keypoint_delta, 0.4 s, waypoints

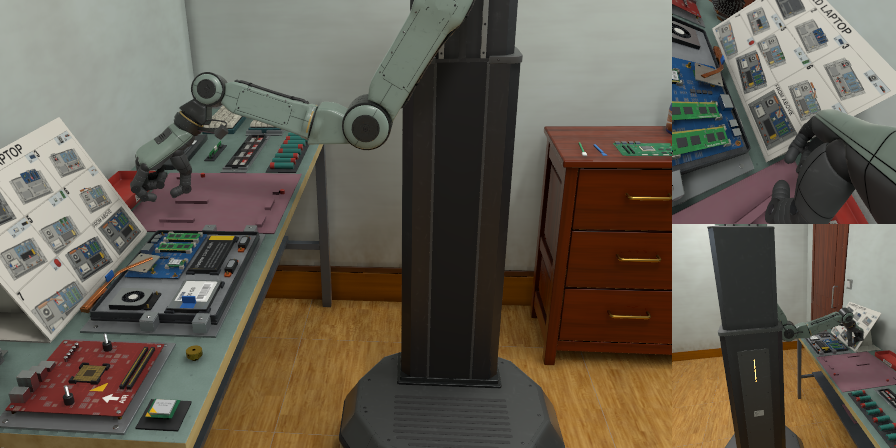R -399 551 1370, -9 99 9, -89 -3 -46, 15, tips 22 32 128, 23 81 130, 8 52 89, -14 49 80. Base. Camera 618, -1 41 91, 100 4 0

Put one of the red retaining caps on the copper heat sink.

R504503643521500480513501512t500500500i500500500m500500500r500500500
